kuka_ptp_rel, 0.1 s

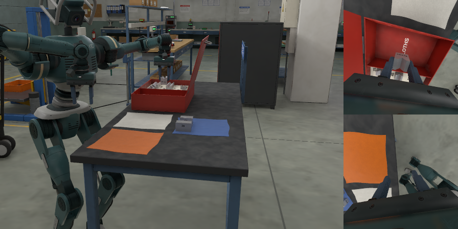R joints 121 47 -113 127 -72 78 -56, 344 -162 161, 0 0 -100, -76 -65 0, 59. L joints 75 102 -62 126 100 -98 -35, 285 425 173, 1 -1 -100, -87 -50 0, 36. Torso joints 387. Base. Camera 1499 -964 503, -62 74 -28, 77 64 1

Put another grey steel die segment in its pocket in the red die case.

R: PTP_REL {A1 0.06, A2 -0.04, A3 0.06, A4 -0.06, A5 0.12, A6 0.08, A7 -0.03}
L: PTP_REL {A1 1.12, A2 2.81, A3 -1.48, A4 -0.68, A5 0.09, A6 0.25, A7 -3.48}
L: GRIP(0.0)
